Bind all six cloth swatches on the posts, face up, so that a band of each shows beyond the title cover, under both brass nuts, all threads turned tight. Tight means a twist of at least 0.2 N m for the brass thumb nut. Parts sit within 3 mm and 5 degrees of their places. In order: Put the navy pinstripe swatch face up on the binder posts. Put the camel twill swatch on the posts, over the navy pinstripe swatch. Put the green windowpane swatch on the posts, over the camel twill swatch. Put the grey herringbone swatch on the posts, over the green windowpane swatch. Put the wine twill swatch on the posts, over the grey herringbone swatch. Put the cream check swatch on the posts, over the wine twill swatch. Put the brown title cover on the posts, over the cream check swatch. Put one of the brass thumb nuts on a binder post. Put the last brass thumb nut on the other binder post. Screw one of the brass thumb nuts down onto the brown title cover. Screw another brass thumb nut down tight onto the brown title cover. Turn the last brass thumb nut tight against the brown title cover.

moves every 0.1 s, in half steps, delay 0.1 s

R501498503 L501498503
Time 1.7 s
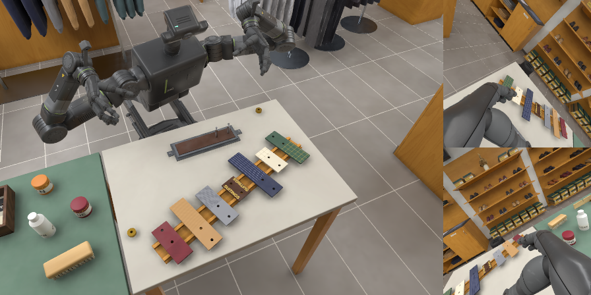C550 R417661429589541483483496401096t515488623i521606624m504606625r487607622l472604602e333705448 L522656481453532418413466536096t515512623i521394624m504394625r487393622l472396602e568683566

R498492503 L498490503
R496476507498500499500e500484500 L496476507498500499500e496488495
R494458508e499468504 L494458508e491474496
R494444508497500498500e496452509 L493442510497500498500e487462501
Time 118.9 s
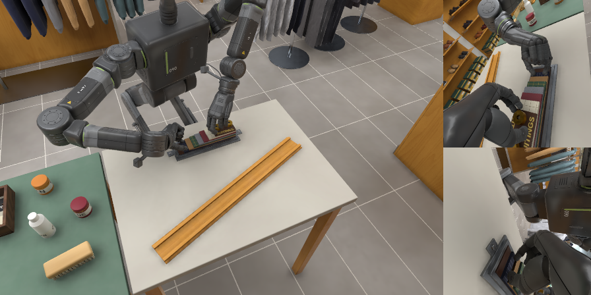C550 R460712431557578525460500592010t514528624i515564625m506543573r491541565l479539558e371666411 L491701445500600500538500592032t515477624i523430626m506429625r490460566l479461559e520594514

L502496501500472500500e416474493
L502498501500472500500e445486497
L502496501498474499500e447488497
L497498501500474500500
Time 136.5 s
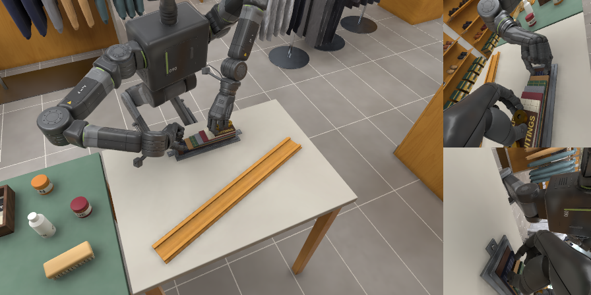C550 R460712431557578525460500592012t514528624i515566625m506543573r491541565l479539558e371666411 L492702444500600500544500590023t515471624i523434625m506434625r490460566l479461559e529599514

L499498502500504500500t500502500m500504500
L496498500500528500500t500501500m500498501r500500501l500500501e592566508
L497500501500552500500t502487496i499506498m500503498r500500499l500500499
L506500502500566500500t503480494i499509498m500506497r500500497l500500497
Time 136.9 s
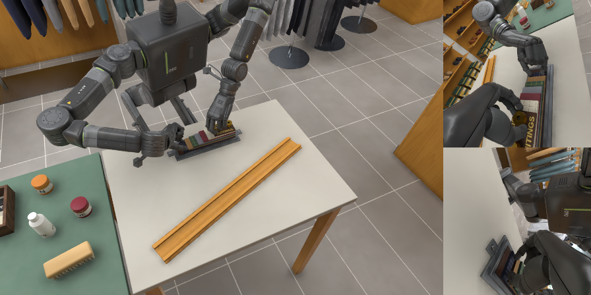C550 R459712431557578525460500592012t514528624i515566625m506543573r491541565l479539558e371666411 L491702444500600501559499581022t515473624i523435625m506436625r490460566l479461559e545611515

L508498501500574500500t502479494i499509498m500508497r500500497e598652499
L503496499500584500500t500479493i499509497m499510495r500500497l501499497e550630479
L500498500499594502500t498478492i498512496m499512495r500500497
L500498500499602502500t498476491i498513496m499514494l501499498e490586446
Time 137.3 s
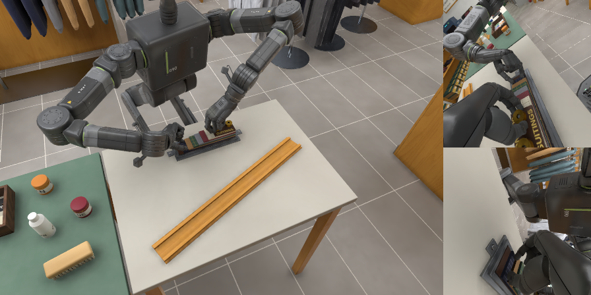C550 R460712431557578525460500592012t514528624i515566625m506543573r491541565l479539558e371666411 L492702445500600501593499536017t518468624i523436625m506436625r490460562l479460556e558639512

L500498500499608502500t498474490i498513496r500500497l500500498
L498496499500610500500t498475490m500514494l500500498e447538424
L498496499500610500500r500499497l500500498
L497498501500610500500e424512423
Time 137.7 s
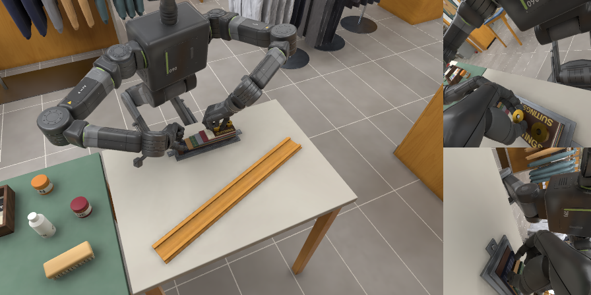C550 R460712431557578525460500592012t514528624i515566625m506543573r491541565l479539558e371666411 L492702444500600500593500463017t517468624i523436625m506436625r490460559l479460553e550649498

L499498502500612500500t498475489i499513495r500499498l500499498
L499498502499612497500e418498438
L499498502499612497500
L499496502499612497500t498475490r500499499l500499499e429488457
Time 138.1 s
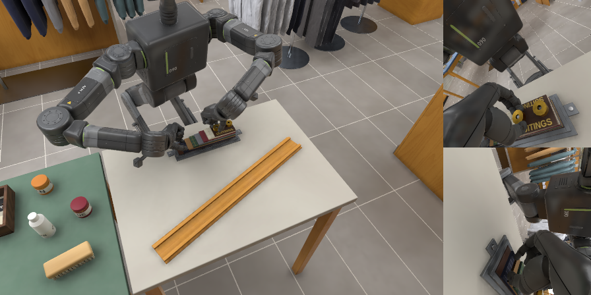C550 R460712431557578525460500592012t514528624i515566625m506543573r491541565l479539558e371666411 L492702444500600500539500408017t515468623i523437624m506435625r490459557l478459551e534650486

L499496502500610500500t499478491i499509497m500513494e439472470
L499496502500610500500t499474490i498510497m500515494r500498499e442450478
L498496504501590498500t499477491i498509497m500514494e455452488
L498496504501550498500t498483494i499506498m500511495
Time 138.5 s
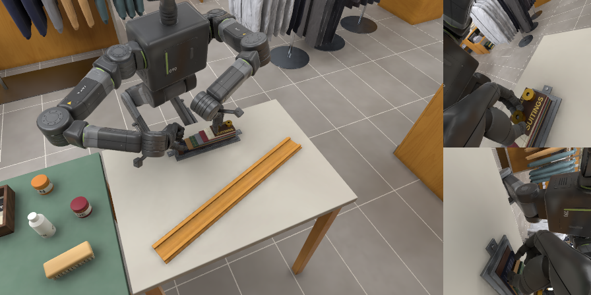C550 R459712431557578525460500592012t514528624i515566625m506543573r491541565l479539558e371666411 L492702444500600500469500405017t515469624i523438624m506435625r490457556l478458551e524642482

hold
hold
Lt499486496i499505499m500509497
L501496503500494500500t500495499i500502500m500503499
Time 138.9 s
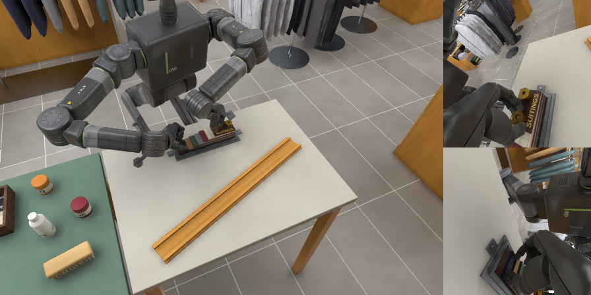C550 R460712431557578525460500592012t514528624i515566625m506543573r491541565l479539558e371666411 L492702444500600501462501408018t514469624i524438624m506435625r490457556l478458551e523642482

L501496503500458500500t501500500i500499500m500499500
L501498503499418502500t500501500i500499500e531542504
L501498503499394502500t501501500i500498500m500499500
L501500503500388500500t500502500i500498500m500499500
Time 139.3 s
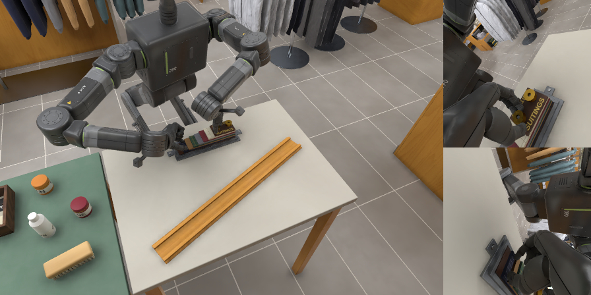C550 R460712431557578525460500592012t514528624i515566625m506543573r491541565l479539558e371666411 L492702444500600500507500400022t514471624i524435625m506433625r490457556l478458551e529647483

L499498502501388498500t500504500i499496500m500497500e560510533
L499498502500392500500i499496499m500496499
L501498503500390500500i500498500e576496557
L501498503500390500500m500499500
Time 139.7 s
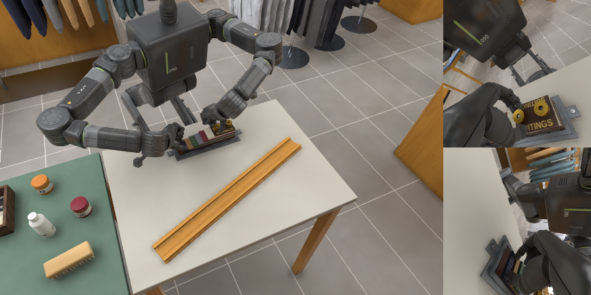C550 R460712431557578525460500592012t514528624i515566625m506543573r491541565l479539558e371666411 L492702444500600501575500434030t514475624i523431624m506429625r490457556l478458551e543649492

L501498503500392500500t501501499i500501500m500501500r500500501l500500501e570482570
L501498503498392499500t501502500r500503503l500501501
L501498503498390499500i500499500r500502506l501502505e555458577
L501498503498390499500r500500504l500501503
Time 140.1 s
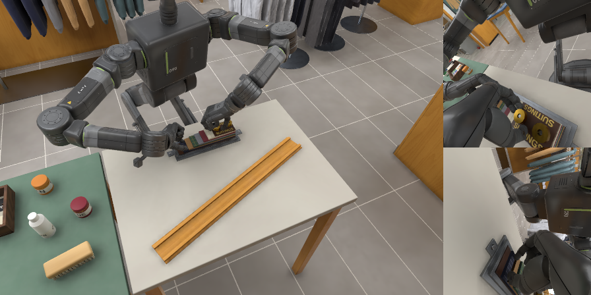C550 R460712431557578525460500592012t514528624i515566625m506543573r491541565l479539558e371666411 L492702444501600501600499506030t515476624i524432624m506430625r490460559l478459553e555643507

L501498503497398501500i500498501r500500503l501503504e517422559
L499498502497402501500r500501503l501502503
L498498504500412500500r500502503l501501503e453370524
L497500503500424500500r500500502
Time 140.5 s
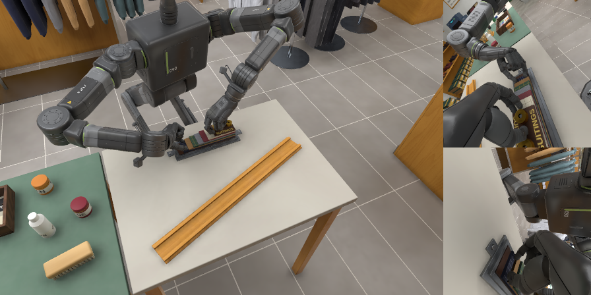C550 R460712432557578525460500592012t514528624i515566625m506543573r491541565l479539558e371666411 L492702444500600501574499567032t515477624i524430625m506430625r490460563l479462557e554624515

L497498501500432500500r500500502l500500501
L499498502500444500500l500500502
L503498503500470500500
hold
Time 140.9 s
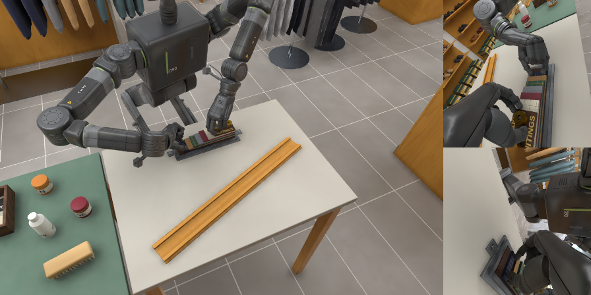C550 R459712431557578525460500592012t514528624i515566625m506543573r491541565l479539558e371666411 L491702444501600501544499590032t515477624i524430625m506430625r491460565l479461559e530599514

L504498502499498502500
Lr500500501
hold
hold
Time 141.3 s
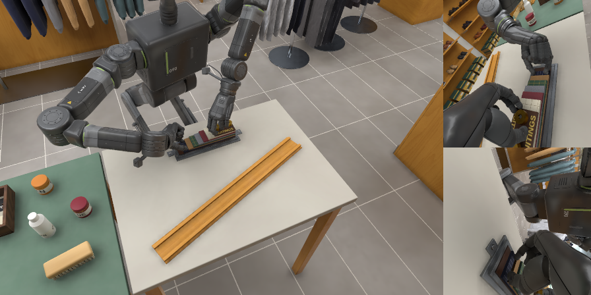C550 R459712431557578525460500592012t514528624i515566625m506543573r491541565l479539558e371666411 L492702444500600501543500590032t515477624i524430625m506430625r491460566l479461560e529599514

hold
Lt500496501i500505500m500504501
L501500503t500491501m500509501
Lt500491500i500505500m500504500
Lt500497500i500505500m500506500
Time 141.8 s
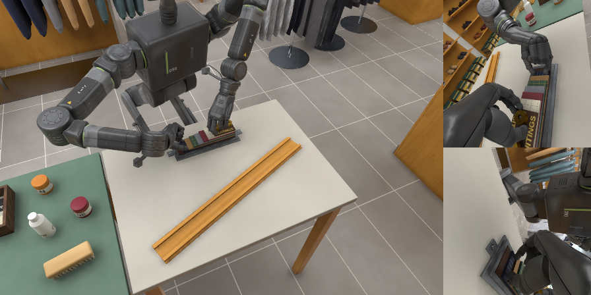C550 R459712431557578525460500592012t514528624i515566625m506543573r491541565l479539558e371666411 L492702444500600500544500590023t515473625i524434625m506436626r491460566l479461560e529599514

Lt500500499i500505500
L497500501500504500500t501487496i499505498m500506498r500499499l500500499
L497502501500528500500t503475492i498509497m499509496r500500497l501500497e590566507
L499500502500552500500t504470490i498510496m499510495
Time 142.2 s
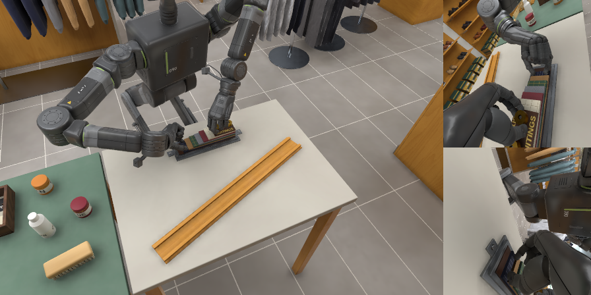C550 R459712431557578525460500592012t514528624i515566625m506543573r491541565l479539558e371666411 L491702444501600501546499589019t514472624i523437625m506439625r491460566l479461559e536603514

L504498502499566502500t505467487i499512496m499512494r500500497
L502498501499574502500t503469487r500500497l501500497e595654496
L499498502499586502500t501472489m500511495
L499498502499594502500t500474489r499500497e519610465
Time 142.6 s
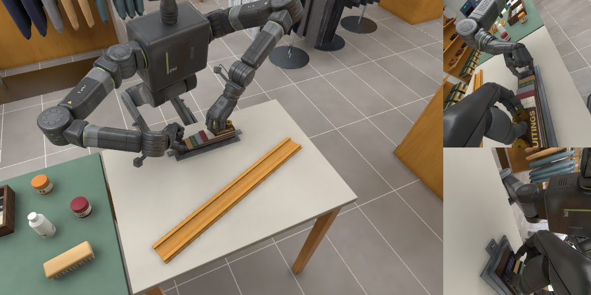C550 R459712431557579525460500592012t514528624i515566625m506543573r491541565l479539558e370666411 L492702444501600501582499558016t517469624i524436625m505439625r491460562l480461556e558634514

L499500502499602502500t500479492i498511496m500508496r499500497l500500498
Rm500500499 L498500504500608500500t499482494i498510497m500507497l500500498e464558431
L500498504500610500500m500508497r500499497l500499498
L501498503500612500500t500479493i498512496m500510496e434526423
